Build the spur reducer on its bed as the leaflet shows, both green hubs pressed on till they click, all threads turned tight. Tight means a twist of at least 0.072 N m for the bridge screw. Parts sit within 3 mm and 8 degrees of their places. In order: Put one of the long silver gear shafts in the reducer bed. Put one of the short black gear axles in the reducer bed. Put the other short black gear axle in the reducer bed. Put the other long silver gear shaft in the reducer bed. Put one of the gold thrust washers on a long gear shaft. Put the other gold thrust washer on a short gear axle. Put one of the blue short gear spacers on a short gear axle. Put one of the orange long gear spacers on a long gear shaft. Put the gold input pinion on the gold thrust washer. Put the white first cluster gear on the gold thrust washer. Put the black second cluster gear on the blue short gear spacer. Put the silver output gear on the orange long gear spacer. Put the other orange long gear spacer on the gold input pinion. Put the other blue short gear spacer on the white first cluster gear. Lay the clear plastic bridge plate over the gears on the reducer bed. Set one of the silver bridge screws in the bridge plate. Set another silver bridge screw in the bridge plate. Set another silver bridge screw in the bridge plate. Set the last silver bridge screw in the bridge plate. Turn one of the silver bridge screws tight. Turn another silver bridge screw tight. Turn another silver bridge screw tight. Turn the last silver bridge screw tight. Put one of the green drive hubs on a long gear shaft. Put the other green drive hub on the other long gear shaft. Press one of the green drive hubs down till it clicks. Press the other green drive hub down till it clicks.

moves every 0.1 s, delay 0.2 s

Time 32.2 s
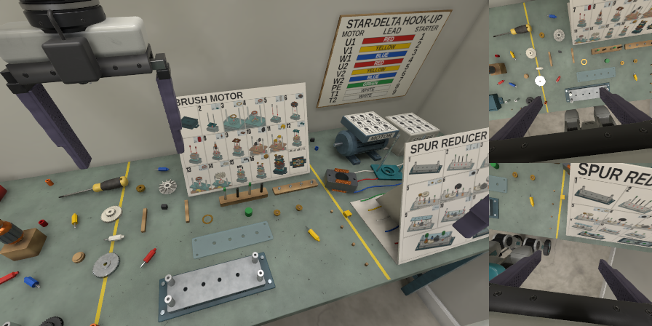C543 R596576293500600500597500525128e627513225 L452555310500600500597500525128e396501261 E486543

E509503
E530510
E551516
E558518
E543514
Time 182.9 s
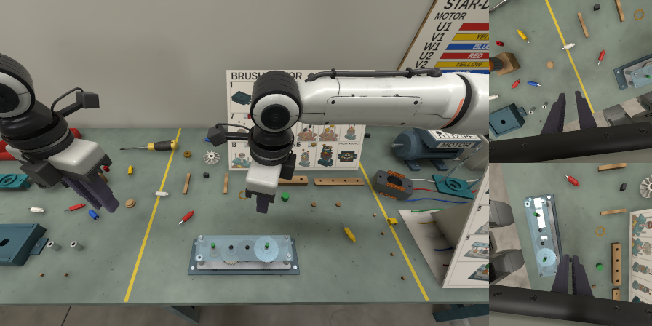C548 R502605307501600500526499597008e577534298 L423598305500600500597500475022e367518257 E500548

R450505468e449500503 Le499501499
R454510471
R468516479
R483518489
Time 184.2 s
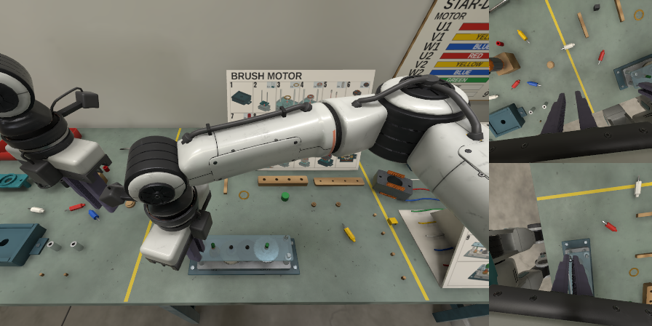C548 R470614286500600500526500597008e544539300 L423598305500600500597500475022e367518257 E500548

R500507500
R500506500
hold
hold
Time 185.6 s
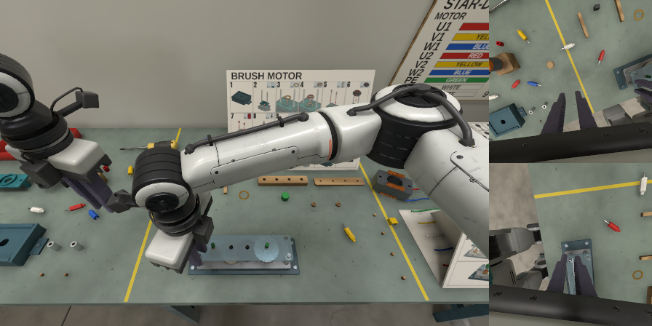C548 R471618286500600500526500597017e544541300 L423598305500600500597500475022e367518257 E500548

R536477500 L527508495500482500500
R549485501e548489501 L543512492500473500500
R556493501e554491496 L554515490500465500500
R559499500 L559517489500461500500e540490543
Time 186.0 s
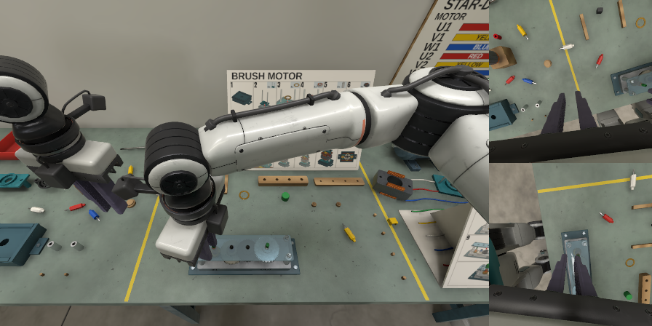C548 R480607286500600501526499597017e553536301 L429600304500600500599500489021e370517261 E500548

R559503500 L560517488500461499500e545492542
R554510500 L559517489501461499500e550494540
R547520500 L554519490500463499500e551502535
R529524500 L538520493500473499500e538506524
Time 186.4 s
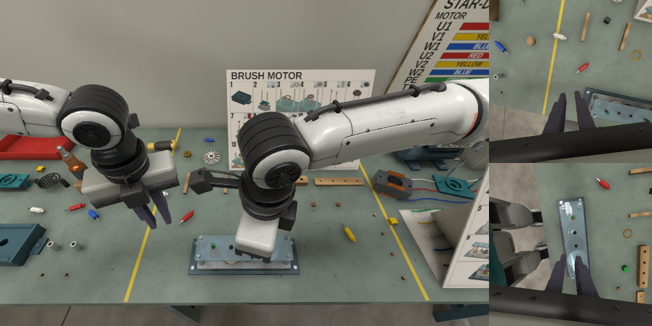C548 R505606286499600501526500597020e579533297 L453607300499600500590501543019e387512279 E500548

R513524500 L521520496500483499500
R503515500 L508513499500492499500
hold
R500500500
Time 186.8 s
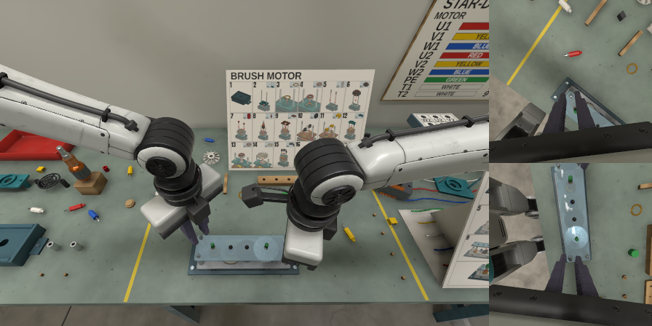C548 R518616286500600500526500597020e593538291 L470615296499600500565501576019e404514291 E500548

hold
hold
hold
hold
hold
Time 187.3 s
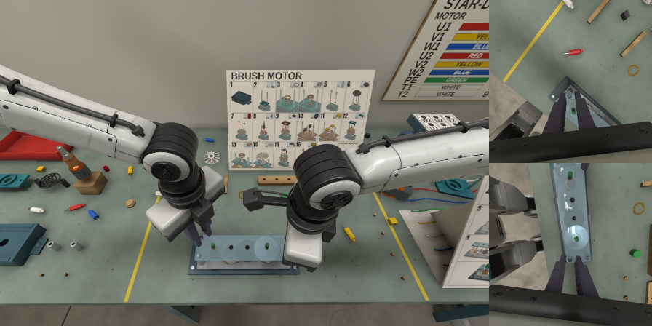C548 R519617286500600500526500597020e593539291 L471617296500600500564500577019e405515292 E500548

L499499501
hold
L500500500
hold
R500501500
L500502500
R500501500500500500497 L500502500500500500481
hold
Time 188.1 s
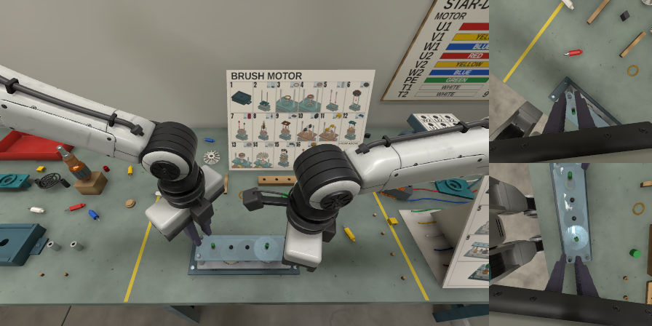C548 R519617286500600500526500597020e593539291 L471616296500600500564500577019e404515291 E500548

hold
hold
hold
hold
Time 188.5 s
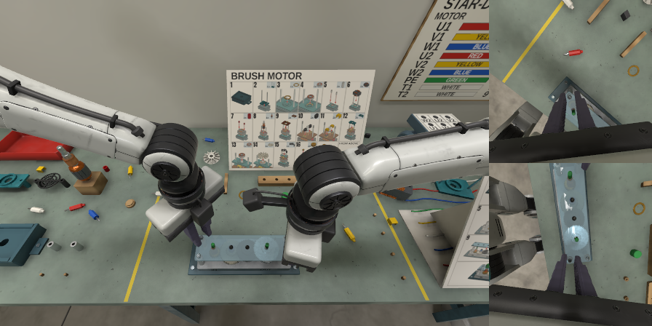C548 R519617286500600500526500597017e593539291 L471617296500600500564500577018e404515292 E500548

R501500500500492500500 L501501501500513499500
R500500500500479500500 L501502501500536499500
R500500500500469500500 L501503501500553499500e501503501
R500500500500466500500 L501503501500559499500
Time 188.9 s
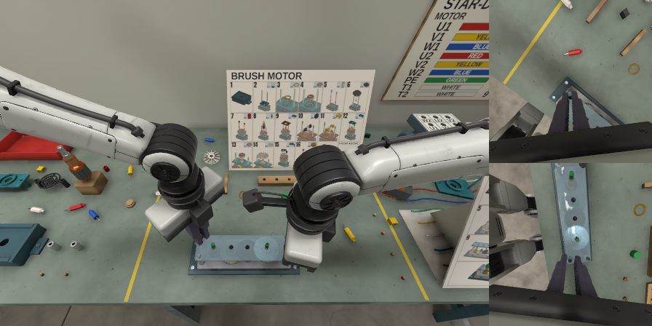C548 R519617286500600500521500598017e593539291 L471617296500600499570501572008e404515292 E500548

R500500500500466500500 L501503501500559499500
R500500500500467500500 L501503501500559499500e501504501
R500500501500467500500 L501503501501559499500
R500500501500466500500 L501503501501559499500e500502500
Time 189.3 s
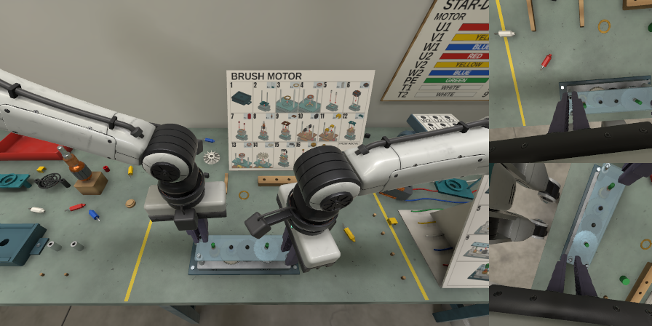C548 R519617286500600500472500596017e593538291 L471617296500600499600500496008e403517292 E500548

R500500500500466500500 L501503501500560500500
R500500500500466500500 L501503501500560500500
R500500500500466500500e498494501 L501503501500559499500e500503501
R500501500500467500500 L501503501500559499500
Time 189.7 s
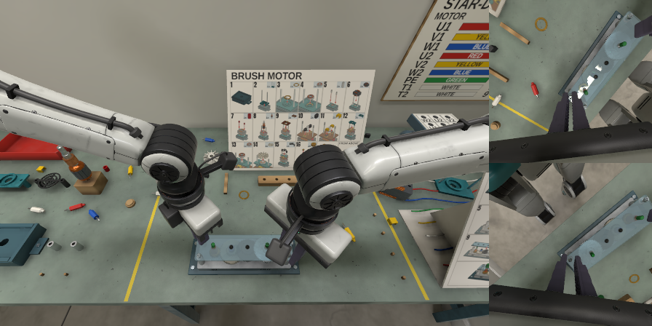C548 R519617286500600500429500570017e593537291 L471617296500600500560500420008e403517292 E500548

R501500501500467500500 L501503501500559499500
R501500501500466500500 L501503501500559499500e500502500
R500500501500466500500 L501502501500559499500
R500500500500466500500 L501502501500560500500
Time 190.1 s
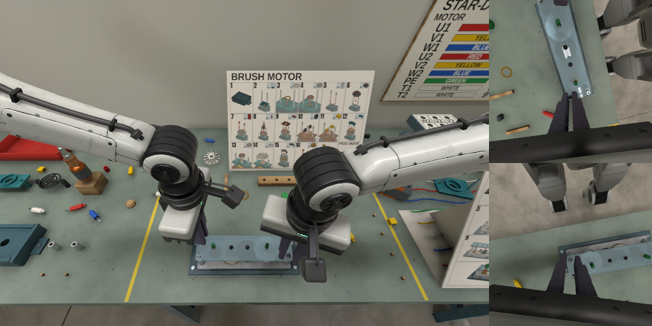C548 R519617286500600500403500526017e592536292 L471617296500600500475500403008e403519292 E500548

R500500500500467500500 L501502501500560499500e499501500
R500500500500467500500 L501502501500559499500
R500500500500466500500e499495500 L501502501500559499500
R500500500500466500500 L501502501500559499500e499502500
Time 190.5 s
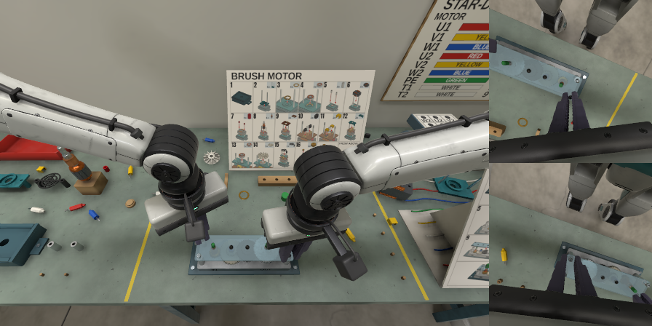C548 R519617286500600500403500475017e592535292 L471617296500600499409499459008e403518292 E500548

R500500501500466500500 L501501501500559499500
R500500501500467500500 L501501501500559499500
R500501500500474500483 L501501501500546499510e499501500
R500500500500488500500 L501501501500522499509
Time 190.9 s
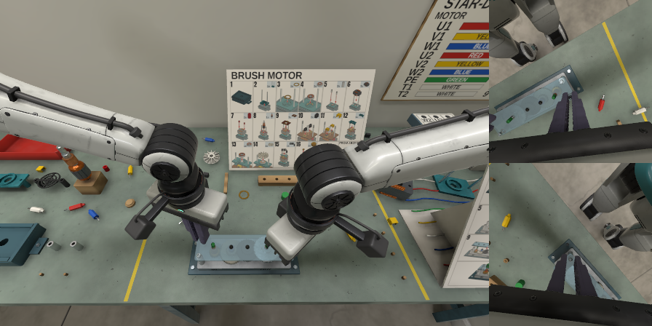C548 R519617286500600500429500430017e592532292 L471617296499600499411500545008e403519292 E500548

hold
R500500500500500500500
R500500500
hold
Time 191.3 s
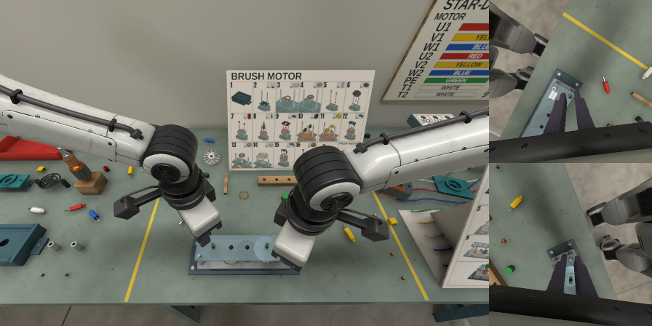C548 R519617286500600500447500415010e591532292 L471617296500600500437500578018e402519292 E500548

R500501501500514500500 L500500499500487500500
R500503501500537500500 L500500500500463500500
R500503501500553500500 L499500500500447500500e500498499
R500503501500558500500 L499501500500442501500
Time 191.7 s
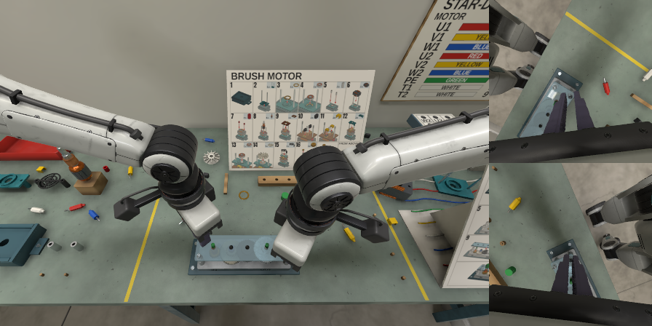C548 R519617286500600500440500420008e592533292 L471617296500600500431500572017e402520292 E500548

R500503501500559500500 L500500500500441501500
R500503501500560500500 L501500501500441500500e501498500
R500503500500560500500 L500500501500442500500
R500503500501559500500e500505500 L500500501500442500500e500501500
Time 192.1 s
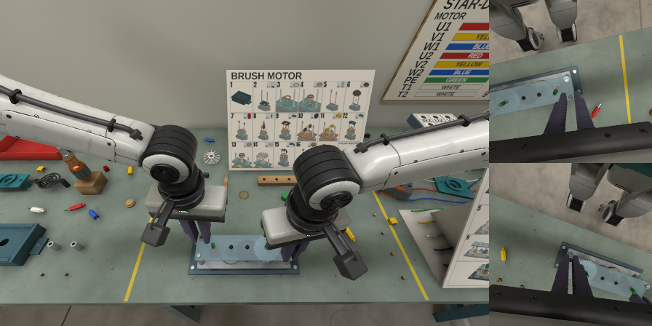C548 R519617286500600500400500490008e592535292 L471617296500600500400500496017e402519292 E500548

R500503501500559500500 L500500500500441500500e502497500
R500503501500559500500 L500500500500441501500
R500503501500559500500 L500500500500442501500
R499503501500559500500 L500501500500442500500e501498500
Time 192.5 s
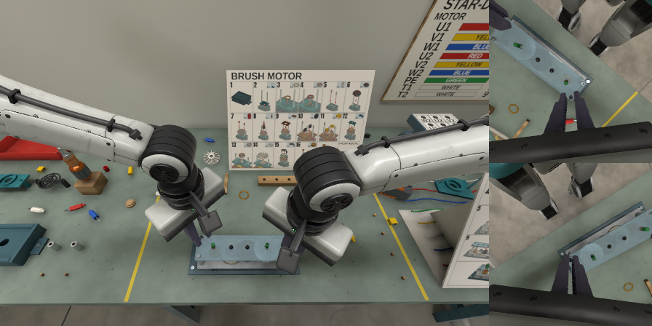C548 R519617286500600500430500572008e593537291 L471618296500600500441500420017e403518292 E500548

R499503501500559500500 L500500500500441500500
R499503501501559501500e501505499 L500500500500441500500
R499503501501560501500 L500500500500442500500
R500503501500560500500 L500500500500442500500e503497500
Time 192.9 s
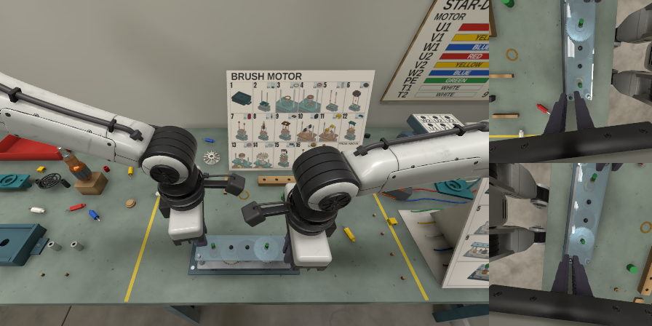C548 R519617286501600500511500599008e593541291 L471618296500600500525500403017e403518292 E500548

R500502501500559500500 L500500501500441500500
R500502501500559501500 L500500501500441500500e503498500
R500502501500559501500 L500500501500442500500
R500502501500559500500e500506499 L500500500500442500500e503497500
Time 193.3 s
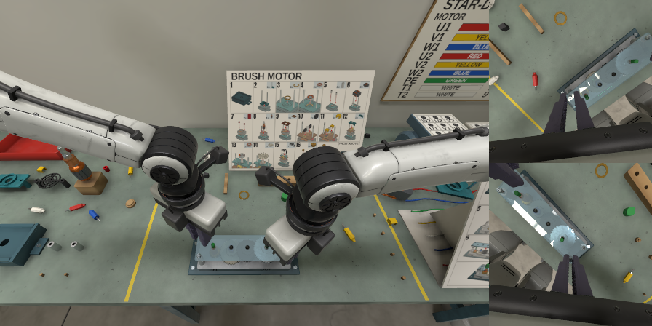C548 R519617286501600500585499553008e593543291 L471618296500600500591500459017e404517292 E500548

R500502501500560500500 L500500500500441500500
R500502501501560500500 L500500500500441500500e500495499
R500501501501546500510 L500501500500455500483
R500501501500522500500 L500500500500479500500
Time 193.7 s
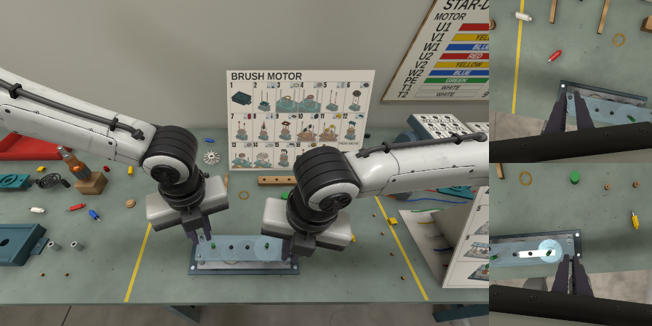C548 R519617286500600500595500467008e594546290 L471617296500600500589500545017e404516292 E500548

hold
L500500500
hold
hold
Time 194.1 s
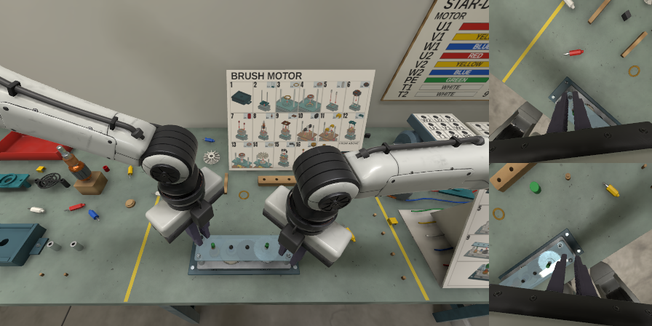C548 R519617286500600500573500432018e593548290 L471617296500600500564500577008e405515292 E500548

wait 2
R500501500500476500500 L500500501500524499500
R500500500500451500500e500491501 L500500501500549499500e498501499
R500500501500442500500 L500500501500558500500
R500500500500442500500 L501500501500558500500
